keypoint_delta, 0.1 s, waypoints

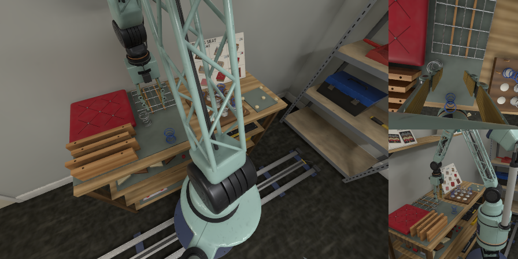R -212 548 574, 2 100 2, 90 -3 44, 72. Base. Head -58 54. Camera 687, 0 81 59, 100 0 0

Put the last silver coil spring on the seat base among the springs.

R446505473494497495494502495 B500500500 E501500
